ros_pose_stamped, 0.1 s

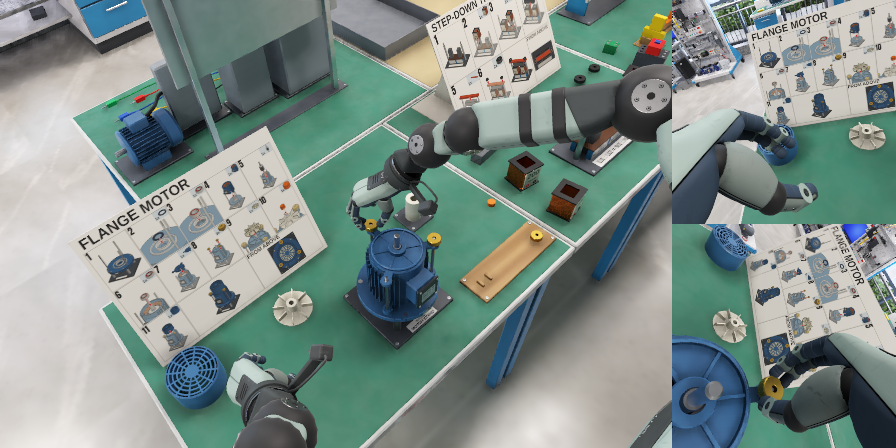R 631 -81 190, 1 0 -100, 72 69 1, 19, tips 13 25 104, 20 56 105, 5 57 105, -9 34 54. L 502 225 229, 22 -46 -86, -90 -43 0, 38, tips 13 -14 104, 20 -65 106, 5 -65 106, -8 -34 56. Base. Camera 180 297 902, 53 -35 -77, -64 -76 -10
right_pose: {position: {x: 0.6305, y: -0.0811, z: 0.1895}, orientation: {x: 0.391, y: 0.920, z: 0.002, w: 0.002}}
right_gripper: {position: 0.0186}
right_thumb: {thumb_x: 0.0125, thumb_y: 0.0253, thumb_z: 0.1037}
right_index: {index_x: 0.0199, index_y: 0.0564, index_z: 0.1054}
right_middle: {middle_x: 0.0053, middle_y: 0.0566, middle_z: 0.1051}
right_ring: {ring_x: -0.0087, ring_y: 0.0342, ring_z: 0.0537}
left_pose: {position: {x: 0.5019, y: 0.2250, z: 0.2293}, orientation: {x: 0.816, y: -0.514, z: 0.224, w: 0.140}}
left_gripper: {position: 0.0383}
left_thumb: {thumb_x: 0.0128, thumb_y: -0.0138, thumb_z: 0.1045}
left_index: {index_x: 0.0200, index_y: -0.0650, index_z: 0.1056}
left_middle: {middle_x: 0.0048, middle_y: -0.0646, middle_z: 0.1057}
left_ring: {ring_x: -0.0085, ring_y: -0.0336, ring_z: 0.0555}
base: {forward: 0.0000, left: 0.0000, turn_left: 0.000}

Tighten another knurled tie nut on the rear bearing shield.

right_pose: {position: {x: 0.6312, y: -0.0810, z: 0.1898}, orientation: {x: 0.605, y: 0.796, z: 0.001, w: 0.002}}
right_gripper: {position: 0.0036}
right_thumb: {thumb_x: 0.0141, thumb_y: 0.0358, thumb_z: 0.1004}
right_index: {index_x: 0.0189, index_y: 0.0484, index_z: 0.1034}
right_middle: {middle_x: 0.0053, middle_y: 0.0476, middle_z: 0.1021}
right_ring: {ring_x: -0.0087, ring_y: 0.0342, ring_z: 0.0516}
left_pose: {position: {x: 0.5025, y: 0.2256, z: 0.2287}, orientation: {x: 0.816, y: -0.514, z: 0.224, w: 0.140}}
left_gripper: {position: 0.0382}
left_thumb: {thumb_x: 0.0129, thumb_y: -0.0140, thumb_z: 0.1045}
left_middle: {middle_x: 0.0048, middle_y: -0.0646, middle_z: 0.1056}
left_ring: {ring_x: -0.0085, ring_y: -0.0336, ring_z: 0.0556}
